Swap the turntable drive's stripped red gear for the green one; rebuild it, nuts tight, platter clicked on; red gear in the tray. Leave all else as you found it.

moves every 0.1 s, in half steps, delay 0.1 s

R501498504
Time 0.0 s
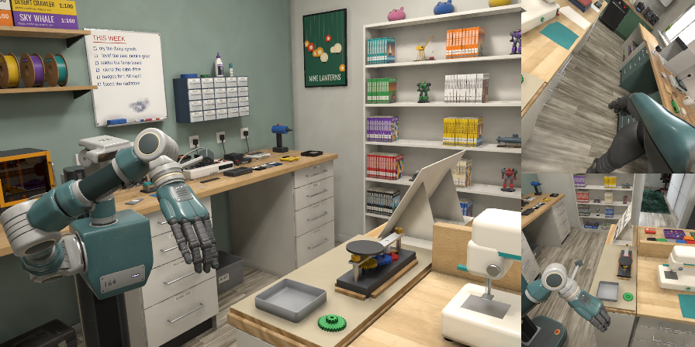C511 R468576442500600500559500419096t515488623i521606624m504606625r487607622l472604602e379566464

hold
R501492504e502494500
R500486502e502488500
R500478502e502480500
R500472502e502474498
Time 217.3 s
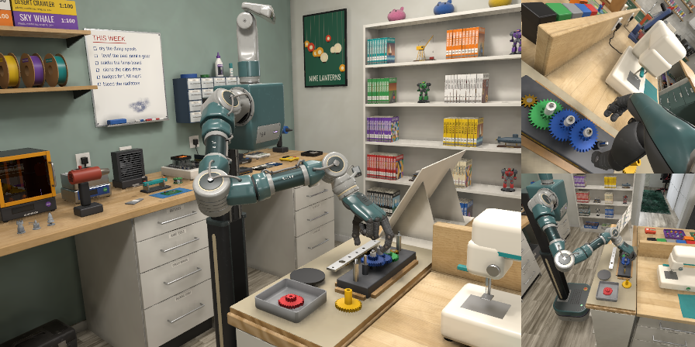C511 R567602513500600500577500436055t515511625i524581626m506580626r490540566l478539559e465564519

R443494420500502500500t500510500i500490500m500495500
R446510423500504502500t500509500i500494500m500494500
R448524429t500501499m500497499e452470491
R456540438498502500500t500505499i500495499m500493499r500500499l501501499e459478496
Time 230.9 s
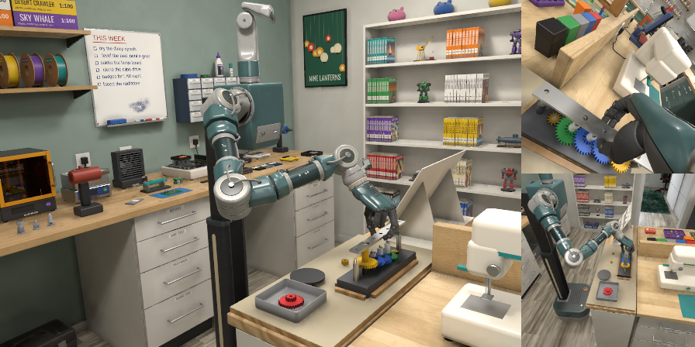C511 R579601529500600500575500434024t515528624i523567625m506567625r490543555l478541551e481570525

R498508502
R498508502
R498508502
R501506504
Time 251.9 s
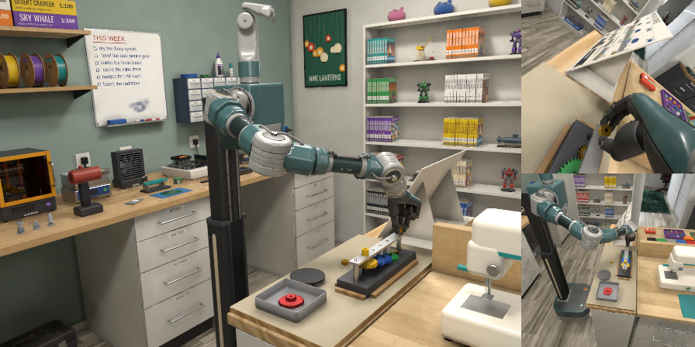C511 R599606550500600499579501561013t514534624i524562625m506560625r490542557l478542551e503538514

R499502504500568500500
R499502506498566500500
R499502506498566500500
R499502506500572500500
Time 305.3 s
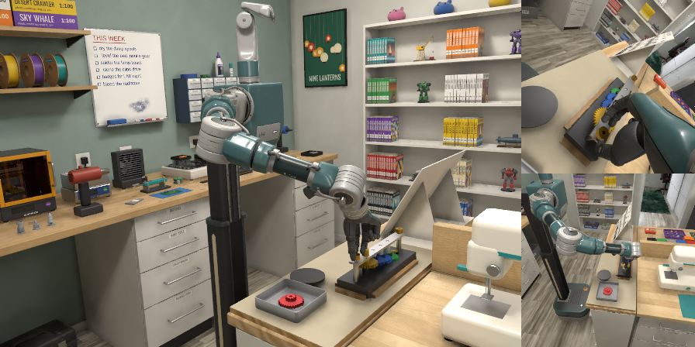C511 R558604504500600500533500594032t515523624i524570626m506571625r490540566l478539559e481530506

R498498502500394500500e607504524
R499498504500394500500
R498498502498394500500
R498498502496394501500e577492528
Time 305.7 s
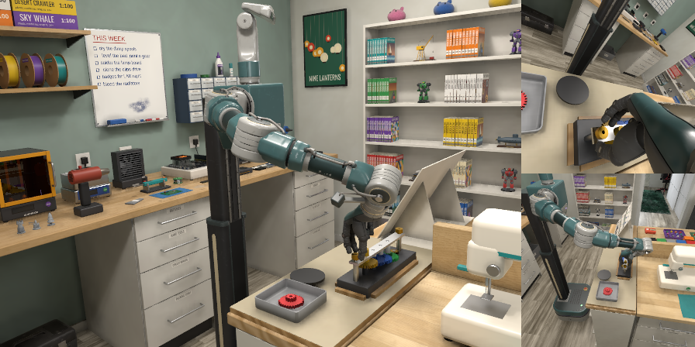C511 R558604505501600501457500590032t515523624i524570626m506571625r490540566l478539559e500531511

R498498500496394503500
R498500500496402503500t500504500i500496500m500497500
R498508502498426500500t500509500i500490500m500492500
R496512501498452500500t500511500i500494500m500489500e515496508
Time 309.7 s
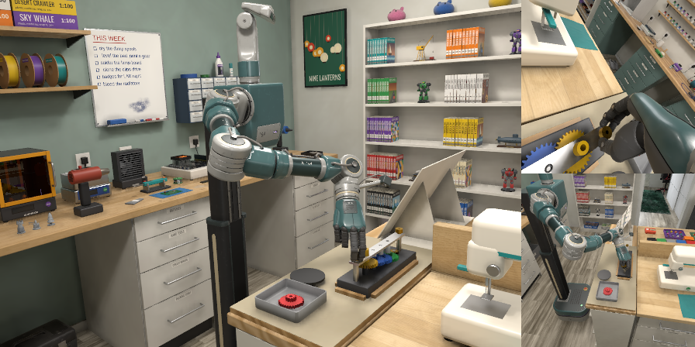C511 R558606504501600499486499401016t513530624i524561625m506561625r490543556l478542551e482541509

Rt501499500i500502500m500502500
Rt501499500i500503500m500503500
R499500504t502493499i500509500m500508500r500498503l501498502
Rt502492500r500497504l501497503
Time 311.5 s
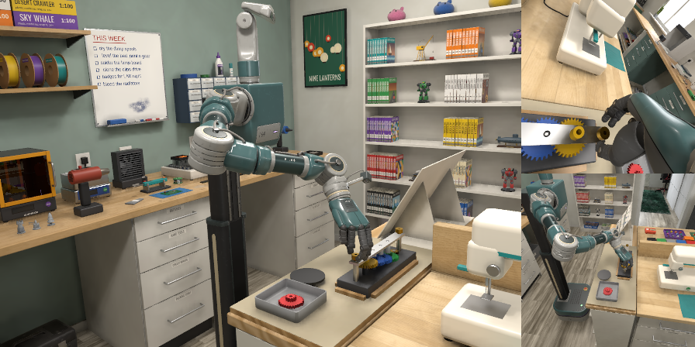C511 R557604505499600500553500415032t515523624i524571625m507570626r490540566l478539559e464533506

R501498504502398498500e449458498
R500498502502414498500
R500498502500430498500
R500498502500438498500
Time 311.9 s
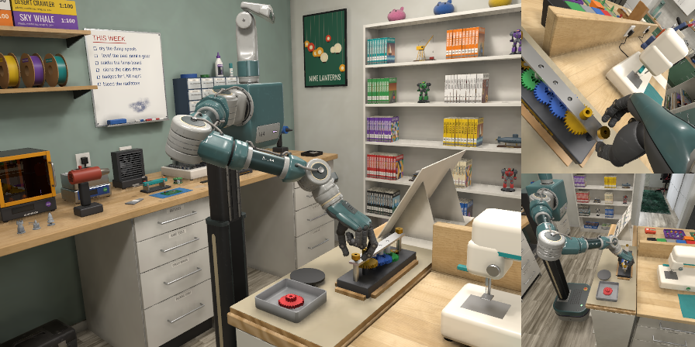C511 R558605505499600500595501468032t515523624i524571625m507570626r490540566l478539559e457526506

R498496502502440498500
R498498502502442500500
R500498502500442500500e518498497
R501498504500442500500
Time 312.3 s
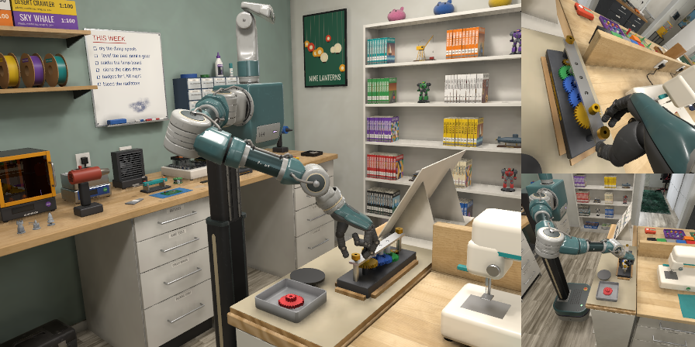C511 R557604504499600500599501511032t515523624i524571625m507570626r490540566l478539559e459524506

R501498504500434498500
R499498506502422498500e538526500
R501498506502414500500
R503498506500404500500
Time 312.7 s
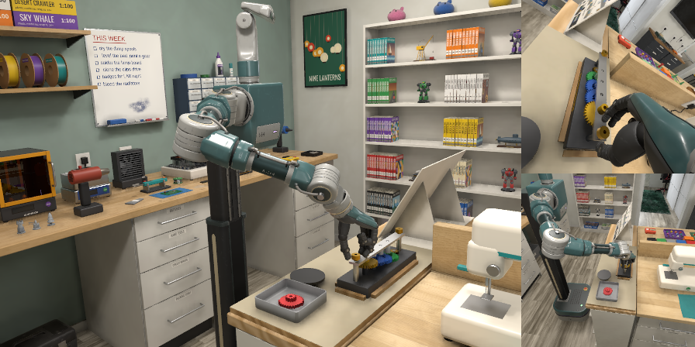C511 R557604504500600500581500558032t515523624i524571625m507570626r490540566l478539559e467529505

R501498506500398500500e596518505
R501496504500394500500
R498496502500394500500
R498498502500394500500e605504526
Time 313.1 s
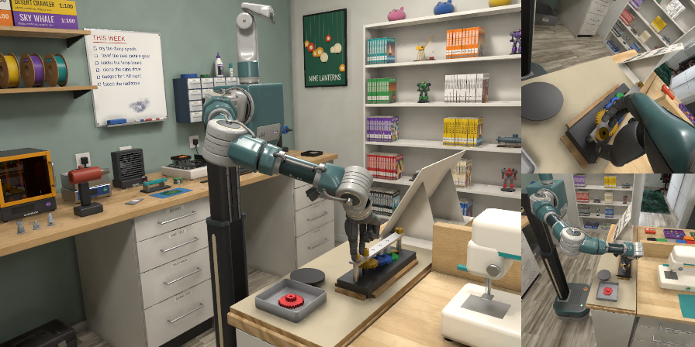C511 R558604505500600500519500598032t515523624i524571625m507570626r490540566l478539559e487532508

R498500502500394500500
R498498502498394500500
R496500503498396500500e571490527
R498498500496396501500
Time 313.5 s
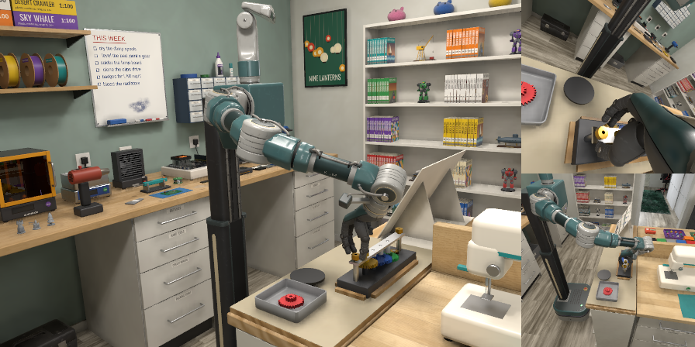C511 R558604505501600501445500584032t515523624i524571625m507570626r490540566l478539559e504531513

R498500500496404503500t500504500i500496500m500495500
R498508502498430502500t500510500i500490500m500489500
R498512502498458500500t500511500i500489500m500492500
R498508502498482500500t500504500i500495500m500494500
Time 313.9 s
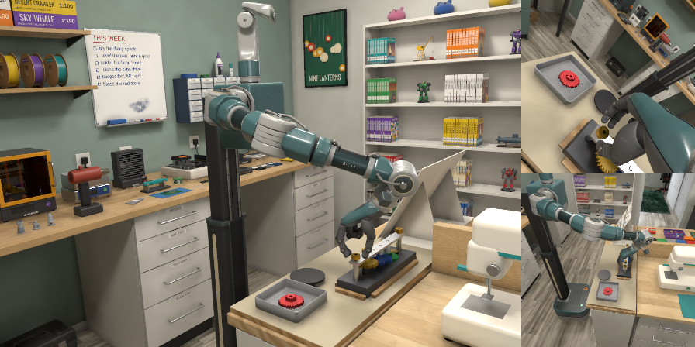C511 R558605505500600500408500538020t515529624i524564625m507563626r490540566l478539559e509530515

Rm500498499
R500500502500500500500t501509497i499497498m499495497r500500498l500500499
R500500502500506500500t502517494i498492497m499492496r500500497l501500497
R498500502500520500500t502520493i498491497m499490496
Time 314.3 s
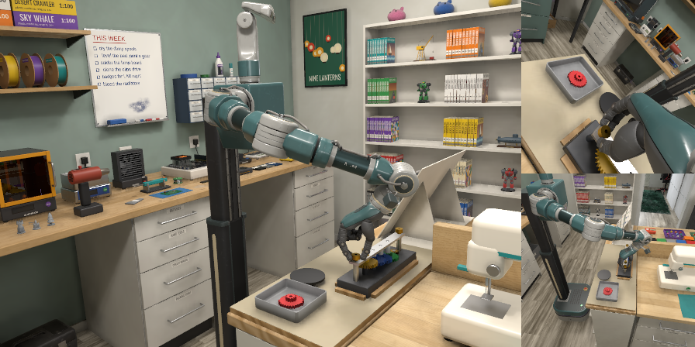C511 R558606505500600500406500534015t515531624i524561625m506561625r490540565l478539559e509530516

R498498502498542500500r500500497l501501497e500504500
R498498502498572500500i498490497m500490496r500500497l501501497
R498498502498594498500
R496500503500604498500r500500497l500500498e452514479
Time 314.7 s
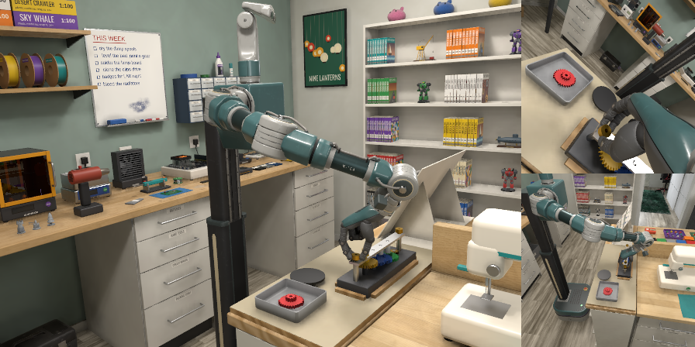C511 R558606505500600500427500568013t514532624i523561625m506559625r490540561l479540555e506532514

R496500503500606500500
R499500504500606500500r500501497l500500498
R499498504500604500500e411502473
R497498505500604498500
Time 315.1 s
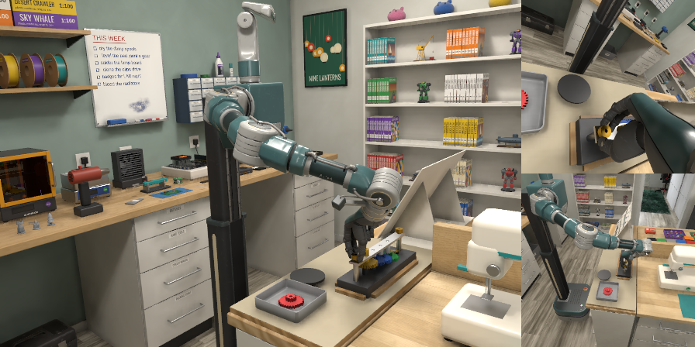C511 R558606504500600500495500600013t514532624i523561625m506559625r490541558l479540553e489533509

R497500505498606500500t503519493i499491497m500492496r500501498l500501499
R497500505498606500500e403484487
R499500506500600498500
R499500506500592498500r499501499l500501499
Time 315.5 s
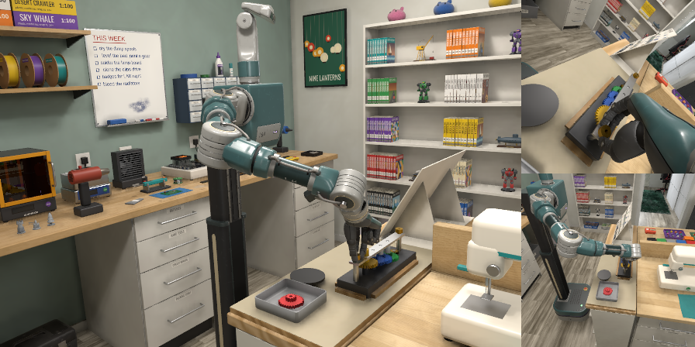C511 R558606504499600500566501575013t514532624i524561625m506559625r490542556l478541552e469530506

R499500506498584500500e451468498
R499500506498572500500
R499500506498562498500
R499500506498554500500
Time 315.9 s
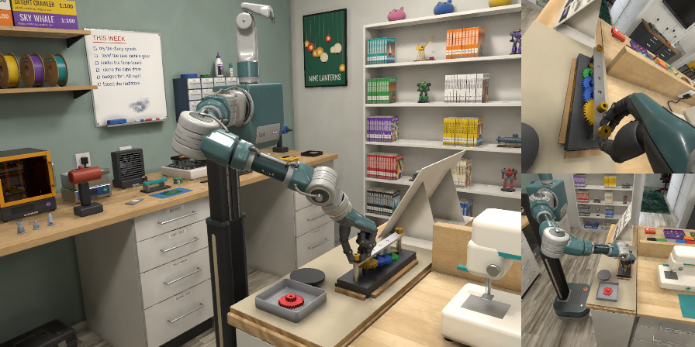C511 R558606504499600500597501526013t514532623i524560625m506559624r490543556l478542551e461524505

R499500506500552500500e488494502
R499500508500554500500e486518504
R499500508498556500500e481532505
R501500508498558500500t505519494m499492497r500501500e489548508
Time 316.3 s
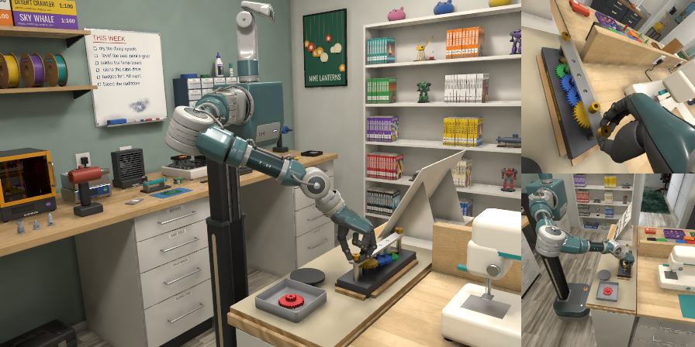C511 R557606504500600501599500486013t514532623i524560625m506559624r490543556l478542551e458526506

R501500508498564500500e495552509
R501500506498580500500e513552508
R501500506496594501500
R503500506496602501500
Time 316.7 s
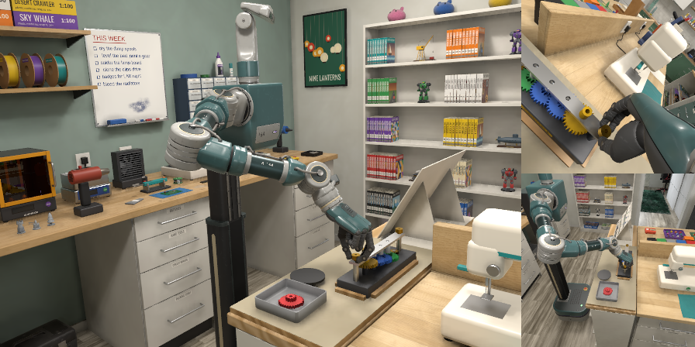C511 R557606504500600501578501438013t515532624i524561625m506559625r490543556l478542551e460536507

R503500506498604500500
R503500506498604500500e587536511
R503500504498598502500t503514496i499493498m500495498e589522510
R503498504498574502500t501504499i500498499m500498499
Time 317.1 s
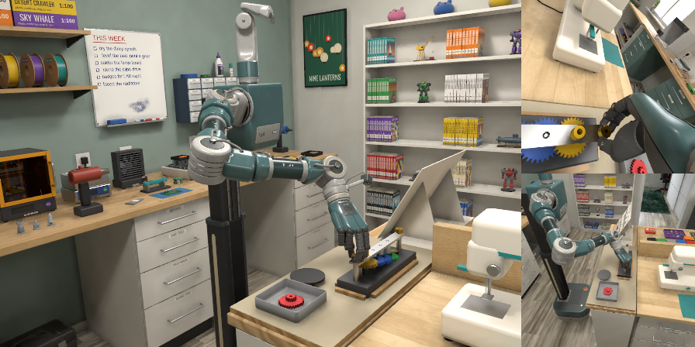C511 R557606505501600501514500401013t514532624i524560625m506559625r490543556l478542551e476543509

R503498504498548502500t500499500i500501500m500501500
R501498504498524502500t501499500i500502500m500501500
Rt501499500i500503500m500501500
Rt501498500i500503500m500502500
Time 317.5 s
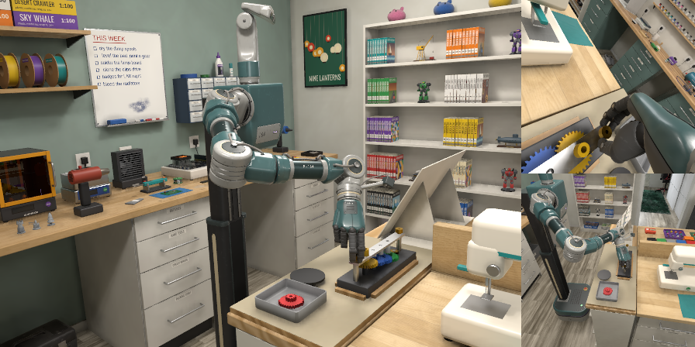C511 R558606504500600500483500402017t514529624i524562625m505561625r490543556l478542551e482545511

Rt501494500i500507501m500508500r500499502l500499501
Rt501494500i500507501m500510500r500498503l500499504
Rm501507500r500498507l501498506
R500498502r500500505
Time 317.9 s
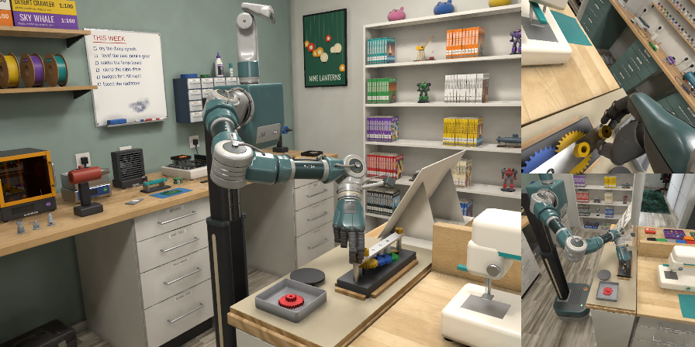C511 R558606505500600500483500401030t515524624i524569626m506569625r490542558l478540553e482545511

Rr500499503l500500502
R500498502r500500502l500500502
Rr500500502
Rr500500502
Rr500500502l501500501
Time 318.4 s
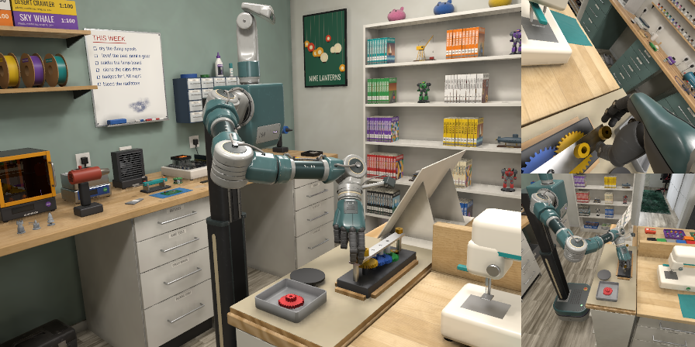C511 R558606504500600500483500401033t515523624i524570626m506571625r490541564l478539558e482545511

R501494504500490500500l501500501
R501486504500474500500r500499501
R498486502500448498500r500499501l500500501
R498492500500420498500e433464484
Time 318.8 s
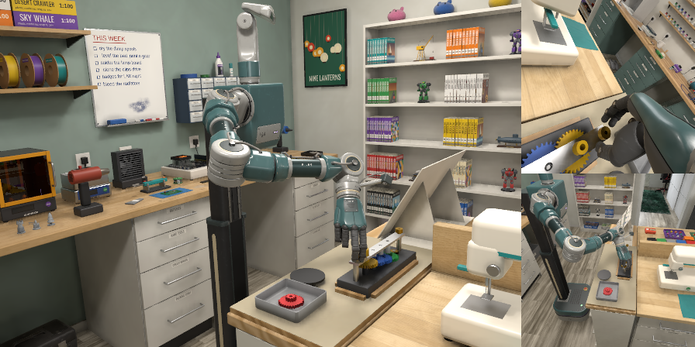C511 R558604505500600500503500400033t515523624i524570626m506571625r490540566l479539559e477543509

R498498500500402500500e421460486
R498500502502394500500
R501500504502394500500
R501498504502394498500e441458497
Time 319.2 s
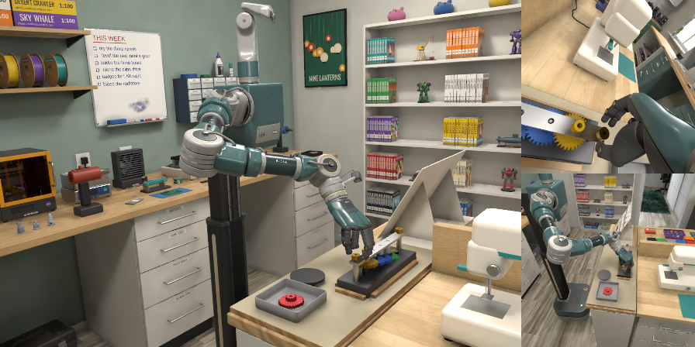C511 R558604504499600500570501429033t515523624i524570626m506571625r490540566l478539560e461535507

R501498504502406498500e467450495
R500496502500426498500e491450493
R500498502500438498500e505454493
R498498500502442498500
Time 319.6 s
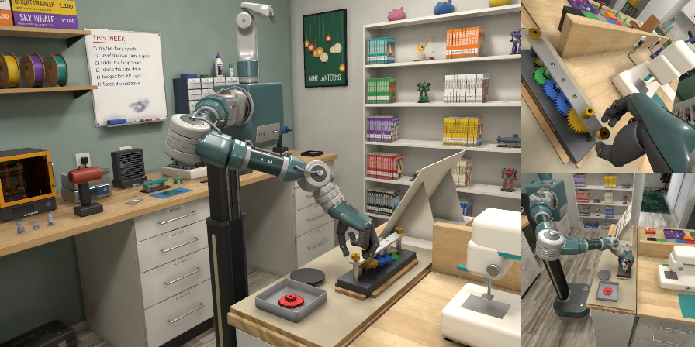C511 R558604505499600500598501480033t515523624i524570626m506571625r490540566l478539560e458525506

R498498500502444500500
R498498502500444500500
R501498504500444500500e516508500
R501498506500440500500
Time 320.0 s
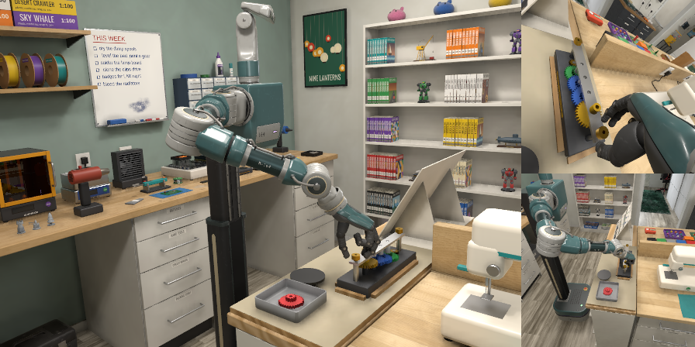C511 R558604504499600499598501520033t515523624i524570626m506571625r490540566l478539560e460524505

R501498506502430498500
R499498506502420498500e544526499
R501498506502410500500
R501496504500400500500
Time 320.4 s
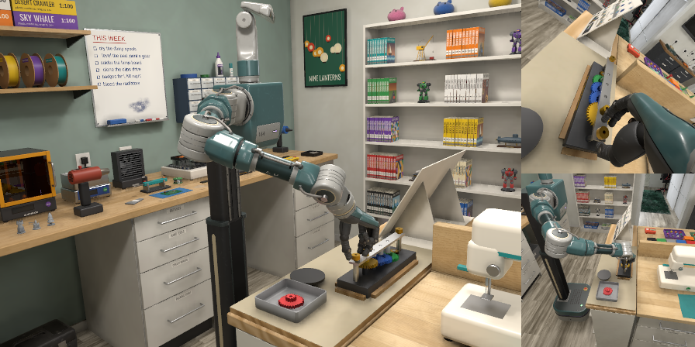C511 R558604504500600500572500570033t515523624i524570626m506571625r490540566l478539560e469529505

R501498504500394500500e597516511
R499498504500394500500
R501498504500394500500
R499498504500394500500e603502526
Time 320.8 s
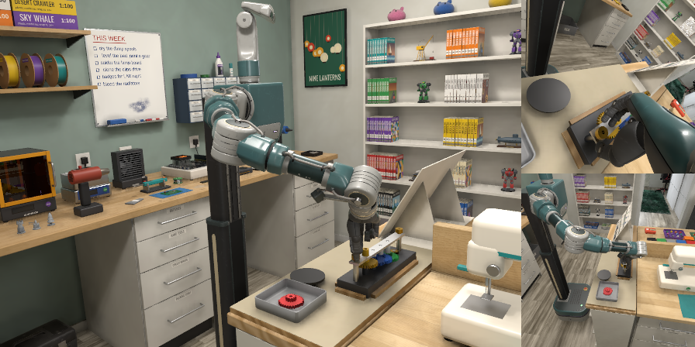C511 R558604504501600500502500600033t515523624i524570626m506571625r490540566l478539560e490532508

R498498502498394500500
R498498500498396500500
R498498502498396502500e569490530
R498498502496396501500i500498499m500499500
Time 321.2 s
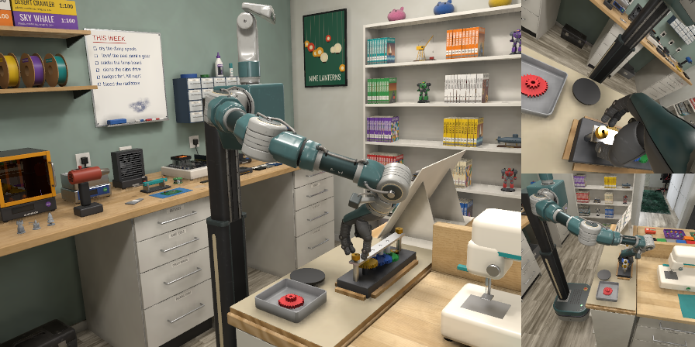C511 R558604505501600501432500574033t515523624i524570626m506571625r490540566l478539560e506530514

R498504502496414501500t500506500i500492499m500494500
R498512500498440502500t500511500i500489500m500488500
R498510500500468502500t500511500i500493500
R498506502498488500500t500503500i499501500m500495500
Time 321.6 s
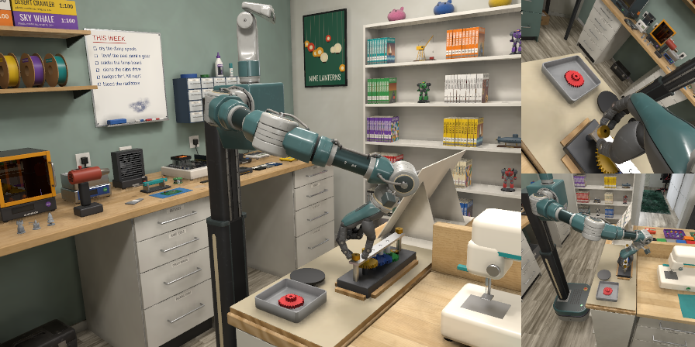C511 R558606504500600501406499535016t515531624i525562626m507561626r490540566l478539560e510529516

Ri499498500
Rt501507498i499493499m500496498r500500498l500500499
R500500502500512500500t501515495i498489497m499493496r500500497l501500497
R500500502500528500500t502520493i498488496m499490496
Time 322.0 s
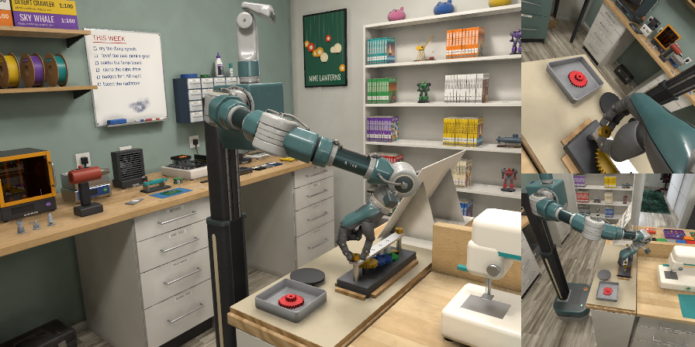C511 R558606504500600500407500536014t515532624i524561626m506560625r490540565l479539558e510530516

R500498502500554500500r500500497l501501497e494508499
R501498504500584500500t502514495i499491497m500493497r500500497
R501498504498600498500t502512496i498492497m500494497l500500498
R499498504498604498500r500500497l500500498e446508476
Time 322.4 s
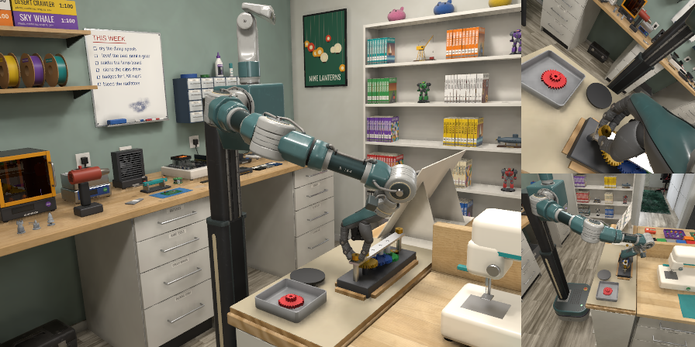C511 R558606504500600500440500580013t515533623i525561626m506560625r490540561l479540555e505532514

R499498504500604500500t502513496i498491497l500500498
R501498504500604500500t501512496i498492497r500501497l500501498
R501498504500604500500t501513496l500501498e405498476
R501498504500604498500t501512496m500495498r500501498l500501498
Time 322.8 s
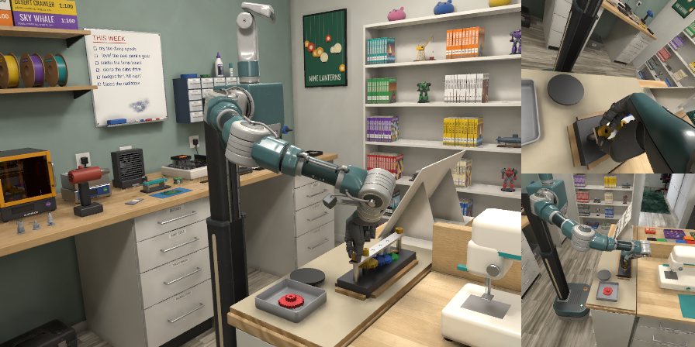C511 R558606504499600500513500599013t515532624i524561625m506559624r490541558l478541553e487532508

R501498504498604498500r500501498
R501498504498606500500l500501499e407482488
R501500504500598500500
R500498502500588498500t501514496i499493498r499502499
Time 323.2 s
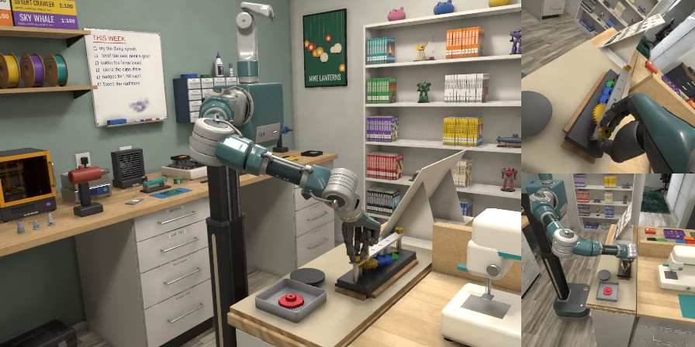C511 R558606504499600500577501564013t515531624i524560625m506559624r490541556l478542551e468529505

R500500502500580498500t501513496m500496499e455470499
R500500502500570500500
R500500502500558500500t502514496
R500500502498552500500t502513496
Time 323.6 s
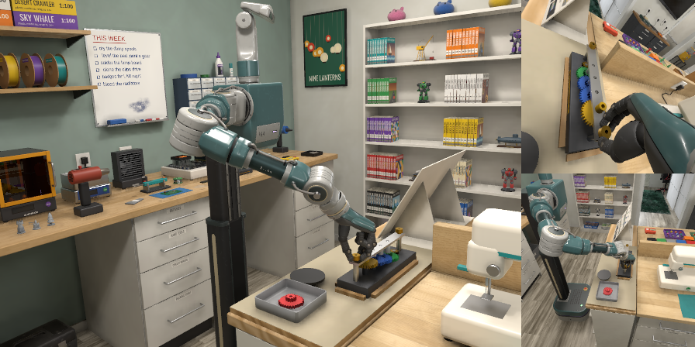C511 R558606504500600500598500518013t514532624i524560625m506559625r490543556l478542551e461522505

R501500504498552500500t502515496i498492498m500495498e492498501
R501500504500554500500t502513496i498493498m500496498e485524504
R500500502500558500500t502514496m500495498e483542507
R500500502500560500500t503517494i499493497m500494497e485544506
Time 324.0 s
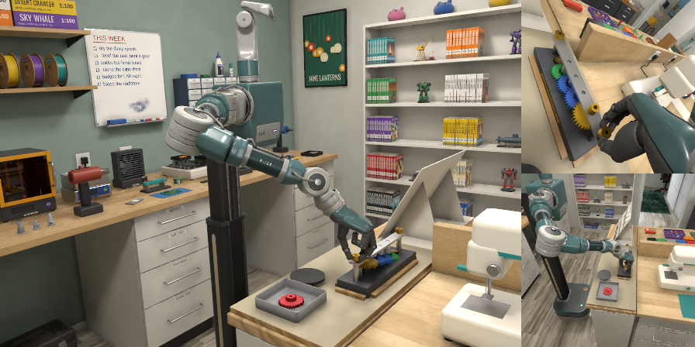C511 R558606505500600500598500479013t514531624i524559625m506559625r490543556l478542551e458525506

R500500502498568500500t504520493i498491497m500493497e497554509
R500500502498584500500
R500500502498598500500i498491497
R502500502498604500500
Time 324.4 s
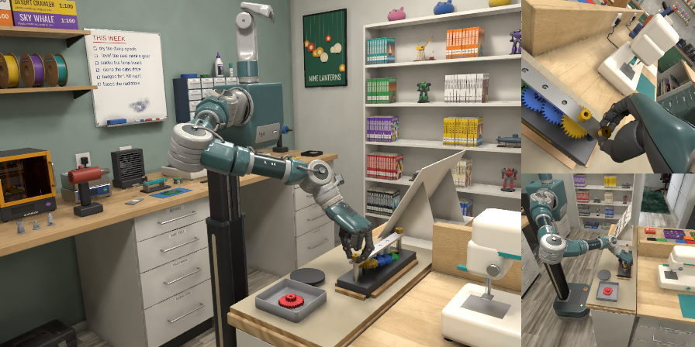C511 R558606505501600500570500428013t514532624i524560625m506559625r490543556l478542551e461535507

R502500502498606502500e578538506
R500500502500606502500
R500498502498596502500t502512496i499494498m500496498e583522511
R500498502498572502500t501502500i500499500m500499500
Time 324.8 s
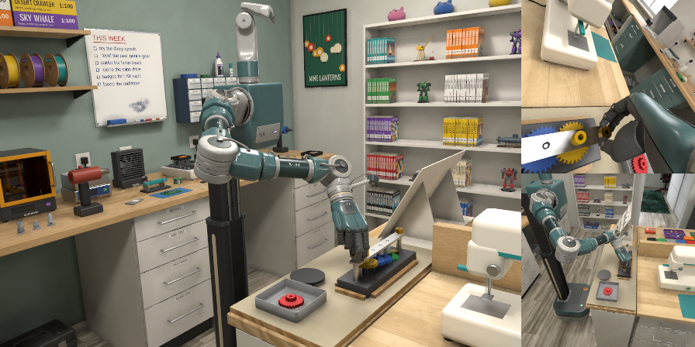C511 R558606505501600500503500400013t513532624i524559625m506560625r490543556l478542551e477542509

R500498502498544502500t500499500i500501500m500501500
R499498504500520502500t501499500i500502500m500501500
Rt502499500i500503500m500502500
Rt502498500i500503500m500502500
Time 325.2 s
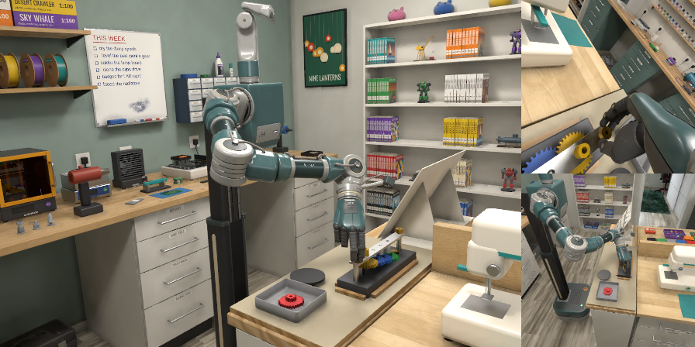C511 R558606504501600500483500401018t513529624i524561625m506562625r490543556l478542551e482544510

Rt502493500i500509500m500508500r500498502l500499502
Rm500508500r500499504l500499503
R498500502t501496500r501497504l501498505
Rr500499506l501499503
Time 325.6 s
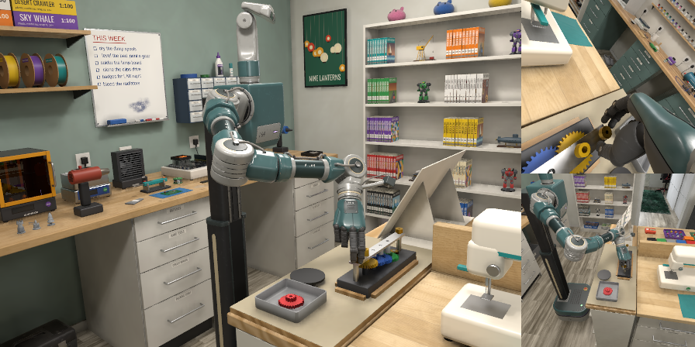C511 R558606505500600500483500401032t515523624i524570625m506570625r490541559l478541554e482544510

Rr500499503l501498504
R498500502r500500502
Rr500500502l501499503
Rl500500502
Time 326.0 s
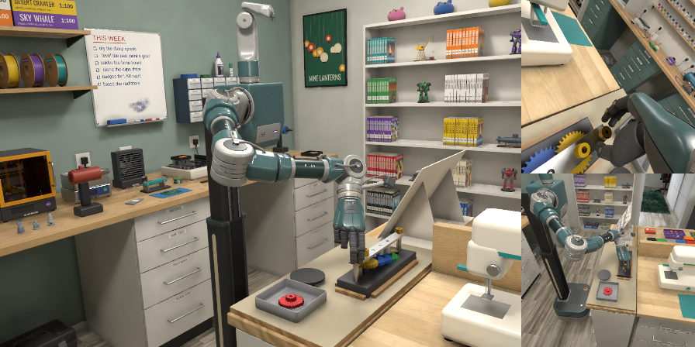C511 R558606504500600500483500401033t515523624i524570625m506571625r490540563l479539558e482544510

Rr500500502
R498492502500488500500r500500502l500500501
R498486502500470500500
R498486502500442500500e453470485
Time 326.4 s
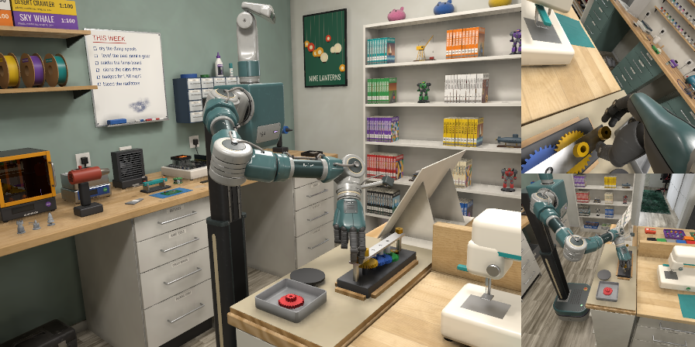C511 R558605504500600500493500400033t515523624i524570625m506571625r490540566l478539560e480543509

R500494502502414500500e428462483
R500498502502400500500
R499498504502396498500
R501498504502394498500e427464497
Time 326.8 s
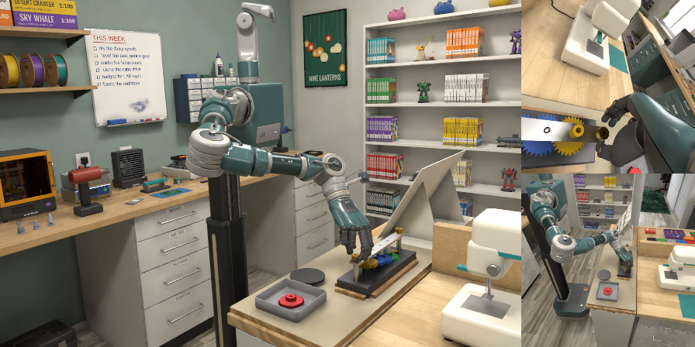C511 R558604504499600500558501418033t515523624i524570625m506571625r490540566l478539560e464536507

R501498504502394498500e443454497
R500498502500410498500e469448495
R500496502500430498500e491448493
R500496502502442498500e507458495
